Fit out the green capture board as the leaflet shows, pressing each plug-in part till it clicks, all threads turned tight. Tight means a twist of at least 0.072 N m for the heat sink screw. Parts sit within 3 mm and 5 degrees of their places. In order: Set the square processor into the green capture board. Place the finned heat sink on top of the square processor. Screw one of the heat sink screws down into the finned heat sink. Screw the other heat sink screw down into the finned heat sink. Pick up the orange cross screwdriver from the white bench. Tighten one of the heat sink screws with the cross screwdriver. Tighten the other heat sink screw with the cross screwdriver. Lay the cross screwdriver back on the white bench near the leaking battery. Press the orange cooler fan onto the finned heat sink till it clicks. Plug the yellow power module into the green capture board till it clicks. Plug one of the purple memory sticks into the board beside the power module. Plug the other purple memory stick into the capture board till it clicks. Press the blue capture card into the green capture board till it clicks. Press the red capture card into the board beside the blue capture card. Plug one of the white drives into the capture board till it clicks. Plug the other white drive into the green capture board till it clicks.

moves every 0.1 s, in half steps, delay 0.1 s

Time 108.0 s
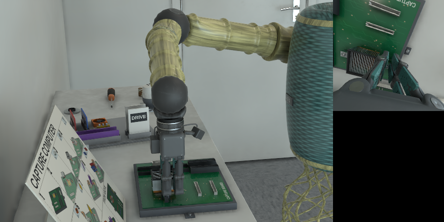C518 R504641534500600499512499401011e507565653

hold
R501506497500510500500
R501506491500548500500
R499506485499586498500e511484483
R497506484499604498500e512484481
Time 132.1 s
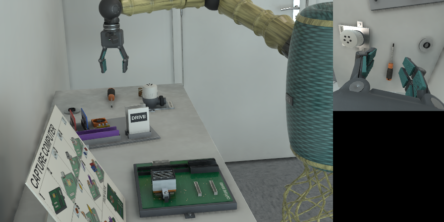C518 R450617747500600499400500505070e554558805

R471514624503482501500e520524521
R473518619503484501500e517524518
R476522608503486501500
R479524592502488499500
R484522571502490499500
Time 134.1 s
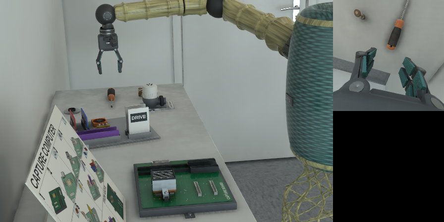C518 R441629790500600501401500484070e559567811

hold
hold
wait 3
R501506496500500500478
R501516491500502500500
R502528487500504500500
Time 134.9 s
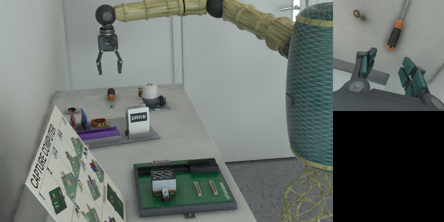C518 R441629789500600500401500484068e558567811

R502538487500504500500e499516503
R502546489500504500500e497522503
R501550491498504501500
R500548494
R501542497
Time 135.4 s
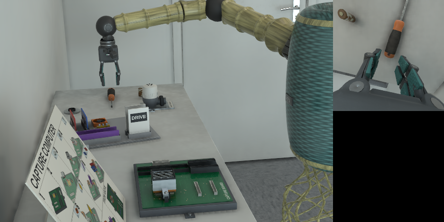C518 R441642786500600500401500488048e557570811

R501530497
R501520497
R502510499
R502502499
hold
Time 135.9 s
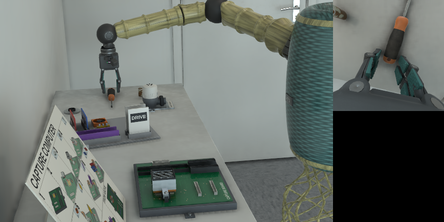C518 R441648786500600500401500488048e557572811

R501498497502500499460
R501498497502500499460
R499498498500500500460
R500498500500500500490
R500498500500500500490
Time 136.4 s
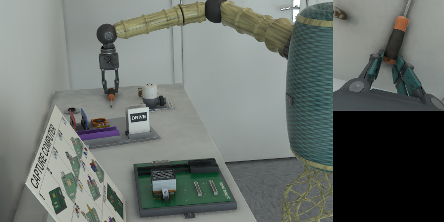C518 R441648786500600500401500488032e557572811

R501498497500500500490
hold
hold
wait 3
R500498500500500500510
hold
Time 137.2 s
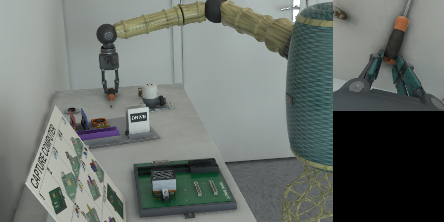C518 R441648786500600500401500488032e557572811

R501498497
R501498497
R500498500
R501498504
R501498504500500500460
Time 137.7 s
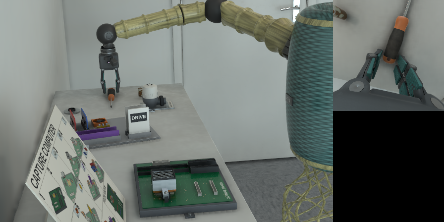C518 R441648786500600500401500488042e556572811

R501498502500500500460
R499498498500500500464
hold
hold
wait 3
R501484497
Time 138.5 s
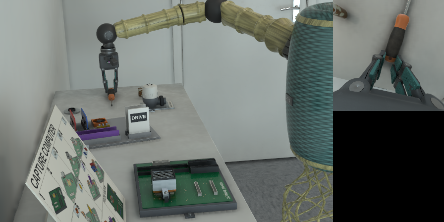C518 R441648787501600500401501488024e557572811

R501466497
R501440497
R501420496e506484500
R504404486504500501500
R508398474509500501500
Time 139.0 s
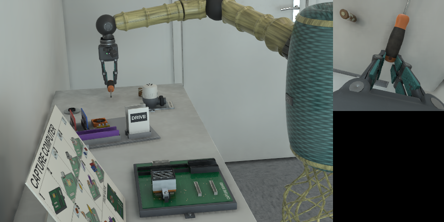C518 R441637786500600500401500488024e558569811

R512398456511500502500
R517406439513500500500e495464487
R521418425513500500500
R522430416513500500500
R524438411513500502500
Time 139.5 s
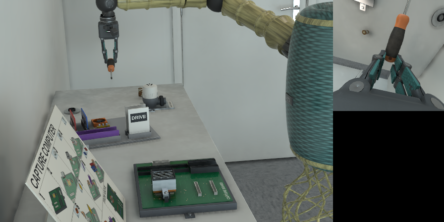C518 R444611774498599511401500488024e558559808

R526446409513502502500e482460472
R526454404513500502500e478462467
R527458400515500501500e474458460
R528462397515500501500e472454457
R530466397515500501500e468452452
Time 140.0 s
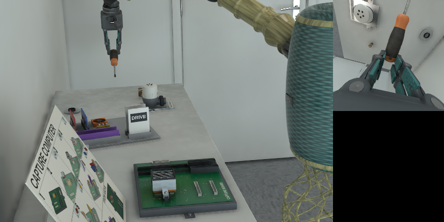C518 R451597748497597525401500488024e553547800

R530472397515500501500e470436438
R529476395515500501500e475422426
R530476392515500501500e479412414
R531478394516500503500e481414407
R529482395516500503500e476430407
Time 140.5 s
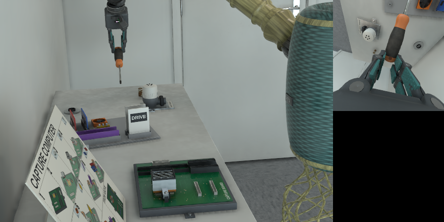C518 R459590720495592540401500488024e545528782

R529488395515500501500e470448407
R529492395515500501500e467458405
R529492395518500502500e468464401
R530494392516500503500e470466396
R530498392515500501500e472470393
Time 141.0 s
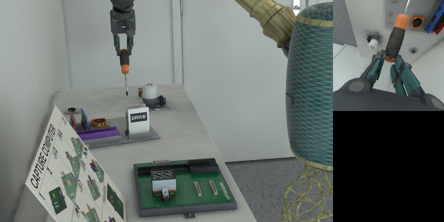C518 R466587691493584555401500488024e537513756

R529500395515500501500e473476391
R529502395515500501500e477482390
R531506394513500502500e480486386
R531510394513500502500e482492386
R529514395513500502500e484498385
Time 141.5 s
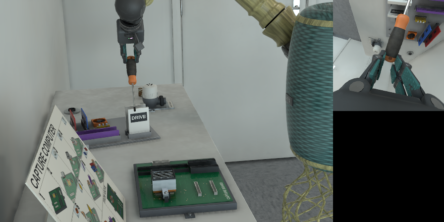C518 R474587662492574566401500488024e530507725

R529520395513500502500e485506384
R530526397511500502500e486512386
R527534402511500502500e492514386
R524542416509500501500e519496377
R520552434507500502500e543480373
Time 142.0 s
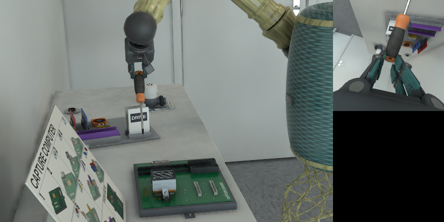C518 R481593636491566575401500488024e526509693

R513552459504500501500e543482398
R506548481e528492433
R501540497500498500500
R500526500
R504514486496500501500
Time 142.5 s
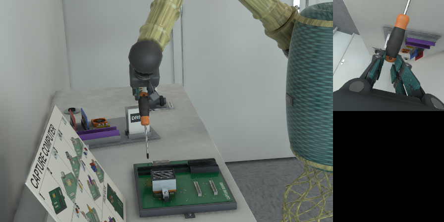C518 R484607623491561579401501488024e533506669

R503506472491500499500
R505494465484500497500
R505486460475500496500
R507478459463500496500e491490554
R507476459451500494500e486490577
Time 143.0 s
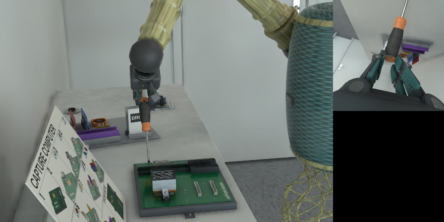C518 R485608616492569572401500488024e533507669

R505478460447500493500e483494586
R505482458447500493500e478500590
R505488458444500492500e474508591
R505494460444500492500e474516591
R505496465449500492500e474522583
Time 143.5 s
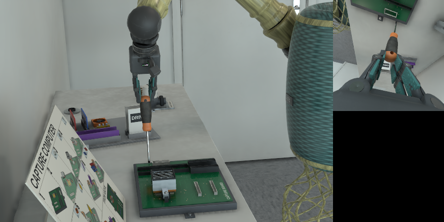C518 R487603606495592539401500488025e529506690

R505498466456500494500e475524570
R504498473467500497500e480522551
R503500484478500497500
R501498497487500498500
R499498511
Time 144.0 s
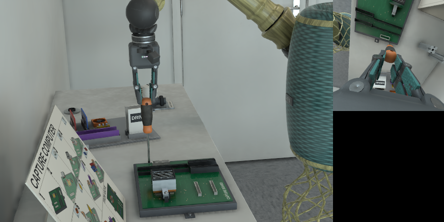C518 R488602597500600502401500488024e524511705

R497496522
R495494529
R496496520502500499500
R500498506
hold
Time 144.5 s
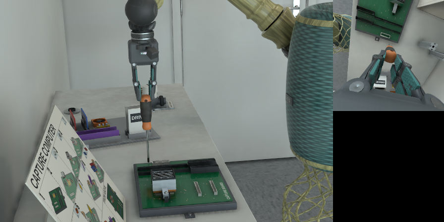C518 R487601602500600499401500488024e524510711

hold
hold
hold
R500500500
R501500502
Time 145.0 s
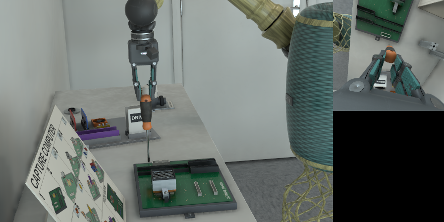C518 R487601602500600500401500488024e525510711

hold
hold
hold
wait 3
R502488499
R501474497500498500500
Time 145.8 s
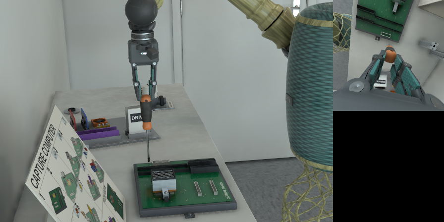C518 R487602603500600500401500488024e525510711

R502456495500486500500e503498503
R502446489500470500500e497504503
R502448476500454500500e491508493
R506456462500442500500e486514479
R509468452500438500500e482520472
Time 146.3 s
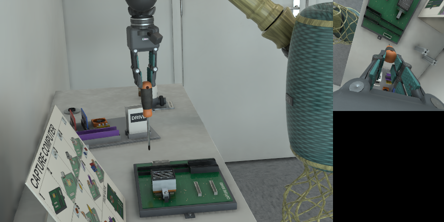C518 R487590600500600500406500467024e525510712

R509476452500438500500e481522469
R507484453500438500500e480524467
R507486453498438501500e480526467
R509490452498438501500e480526467
R510494454500438500500e482526466
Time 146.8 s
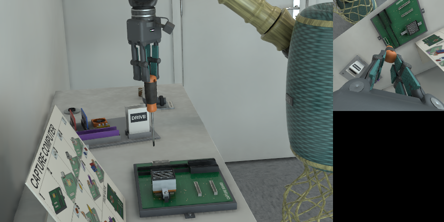C518 R489584587500600500440500420024e519516703

R508496455500438500500e483528463
R509500452500438500500e483530462
R508500451498438501500e484528461
R510504450498438501500e486528458
R510508450498438501500e487530456
